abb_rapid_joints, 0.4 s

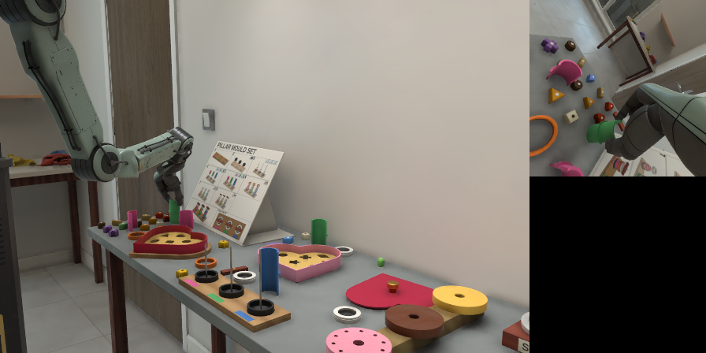R joints -4 16 84 33 -75 -85, 650 151 882, 33 -5 -94, 16 99 0, 23, tips 19 26 149, 20 84 150, 8 53 80, -13 50 71. Torso joints 745. Base. Camera -575 -1049 1262, 82 55 -17, 55 -83 -1
MoveAbsJ [-4.4,16.4,83.9,33.1,-75.0,-84.7], vmax, fine, tool0;
g_MoveTo 23.2;
Set_thumb [19.3,26.1,148.7];
Set_index [19.8,84.0,150.4];
Set_middle [8.5,52.8,79.8];
Set_ring [-13.4,49.7,71.4];
Set_torso [744.8];
Set_base [0.0,0.0,0.0];

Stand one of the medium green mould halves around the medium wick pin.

MoveAbsJ [-4.1,16.7,88.4,32.6,-79.1,-82.3], vmax, fine, tool0;
g_MoveTo 8.5;
Set_thumb [19.6,32.9,147.7];
Set_index [20.5,77.7,149.5];
Set_middle [8.5,52.8,79.6];
Set_ring [-13.3,49.7,71.3];
